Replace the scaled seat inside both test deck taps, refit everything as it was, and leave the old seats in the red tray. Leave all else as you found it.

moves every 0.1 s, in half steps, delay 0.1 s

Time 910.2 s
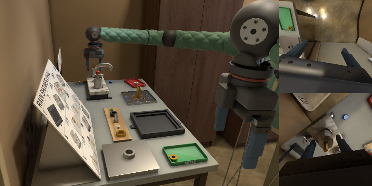C522 R434600577500600500600500504066e553551621 L547562341500600500510500400110e651536274

R502498500498396500460e493500489
R502498500500434500460
R502496500500480500460
R504498502500538500460
R502498500500584502460
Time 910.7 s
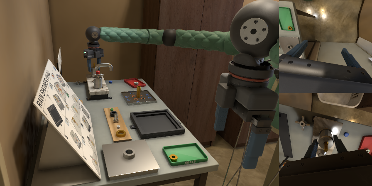C522 R434600577500600500575500567044e553550621 L547562341500600500510500400110e651536274

R502498500500604502490e487508487
R502498500500610500490
R500498500500610500490e491502487
R500496500500610502500
R500496500500608502500
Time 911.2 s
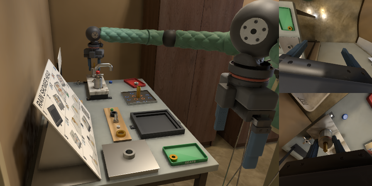C522 R434600577500600500598500480044e553551621 L547562341500600500510500400110e651536274

R500496500500608500500
R500496500500608500500e491506487
R500496500500608502500
R500496500500610500500
R500496500500608500500e491506487
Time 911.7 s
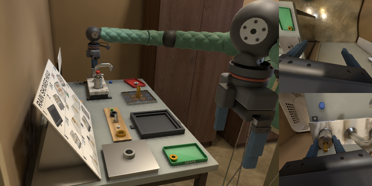C522 R434600577500600500533500406044e553552621 L547562341500600500510500400110e651536274

R500496500500608502500
R500496500500610500500
R500496500502606500500e487506485
R500496500502608500500
R500496500502610500500
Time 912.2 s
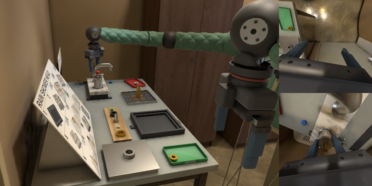C522 R434600577500600499437500423044e553554621 L547562341500600500510500400110e651536274

R500496500502610500500e487506485
R500496500502608500500
R500496500500608500500
R500496500500612500500e487506485
R502496502500612500500
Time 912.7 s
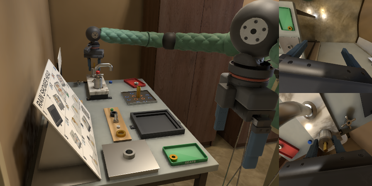C522 R434600577500600500401500514045e553556621 L547562341500600500510500400110e651536274

R502496502500610500500
R502496502500574500500
R502496502500530500500
R504496502
hold
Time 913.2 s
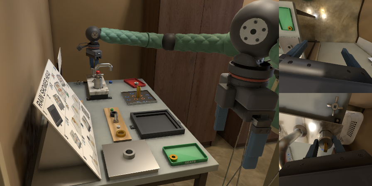C522 R434600577500600500436500577045e553557620 L547562341500600500510500400110e651536274

R504496502500502500514
hold
hold
R502498500
hold
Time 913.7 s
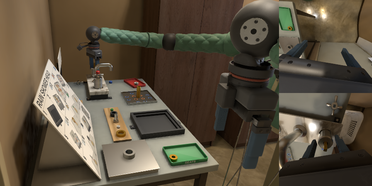C522 R434599577500600500437500577058e553557620 L547562341500600500510500400110e651536274

R502488500
R502474502
R502458502
R502446500500498500488e485476487
R496442498500466500500
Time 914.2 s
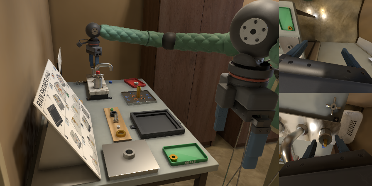C522 R434593577500600500437500577058e553555620 L547562341500600500510500400110e651536274

R486442499500424500500
R470456496500404500500
R456470495500402500500e453478447
R444490492500404500500e444480434
R436508492500410500500e439488422
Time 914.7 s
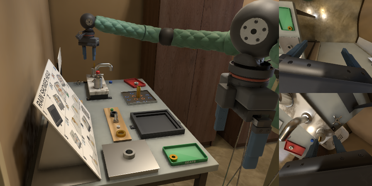C522 R426582576500600500401500514046e547548614 L547562341500600500510500400110e651536274

R438528492500410502500e443500422
R446546494500410502500e449508424
R456562497502406502500e459518431
R470576498502402502500e466528442
R486584501500412502500e477536458
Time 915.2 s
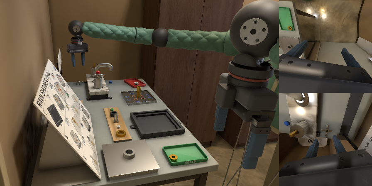C522 R410594573500600500426500433046e536548598 L547562340500600500510500400110e651536274

R496580500500450500500
R500564502
R502546502
R504526502500500502500
R504510500
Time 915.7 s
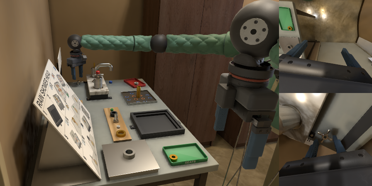C522 R409613573500600500451501413046e534556595 L547562340500600500510500400110e651536274

hold
hold
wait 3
R504498502
R504498504
hold
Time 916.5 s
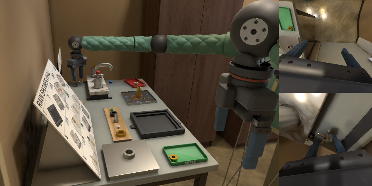C522 R409614573500600501451500413046e535557595 L547562340500600500510500400110e651536274

hold
R502506502
R502514502
R504524502
R504528500
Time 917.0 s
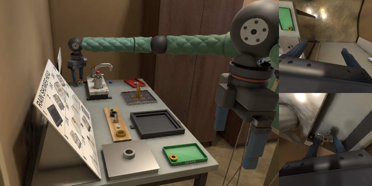C522 R409616574500600500451500413046e535558595 L547562340500600500510500400110e651536274

R504522500
R502512502
hold
hold
R504496500498500500460
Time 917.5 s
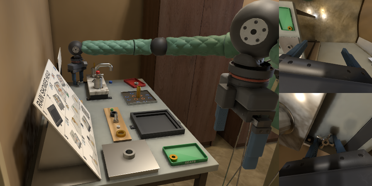C522 R409621574500600500451500413046e535560594 L547562340500600500510500400110e651536274

R504498500498500500460
R502498502500502500460
R502498502500502500490
R502496502500500500490
R502484502500498500490
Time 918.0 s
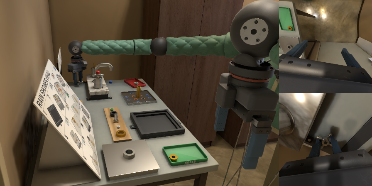C522 R409621574500600500450500413032e535560594 L547562340500600500510500400110e651536274

R504470500
R504450500e489476483
R504434502
R508416503
R518412503
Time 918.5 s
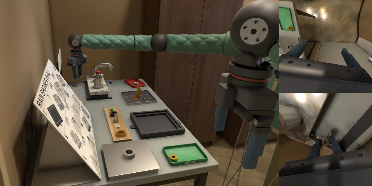C522 R409609574500600500451500413032e535555595 L547562340500600500510500400110e651536274

R530410506
R540414507e512468523
R551420509
R560428508
R562450508498502500500
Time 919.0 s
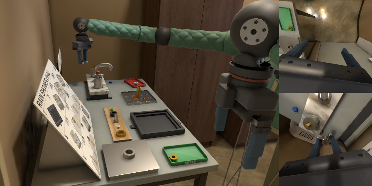C522 R419586575500600500451500413032e541546606 L547562340500600500510500400110e651536274

R560468508
R552488507
R544500507
R530508506
R518512503
